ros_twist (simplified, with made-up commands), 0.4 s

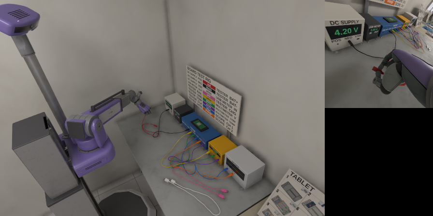R 573 342 72, 23 18 -96, 34 -94 -10, 0, tips 18 37 104, 19 56 103, 7 32 70, -8 29 65, -17 31 57. Base. Camera 27 -977 1098, 38 73 -57, 84 -53 -12

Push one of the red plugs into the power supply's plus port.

twist: {linear: {x: 0.230, y: 0.056, z: -0.012}, angular: {x: 0.21, y: 0.06, z: -0.71}}
gripper: {position: 0.000}
thumb: {thumb_x: 0.000, thumb_y: 0.000, thumb_z: 0.000}
index: {index_x: 0.000, index_y: 0.000, index_z: 0.000}
middle: {middle_x: 0.000, middle_y: 0.000, middle_z: 0.000}
ring: {ring_x: 0.000, ring_y: 0.000, ring_z: 0.000}
little: {little_x: 0.000, little_y: 0.000, little_z: 0.000}
cmd_vel: {linear: {x: 0.000, y: 0.000}, angular: {z: 0.000}}
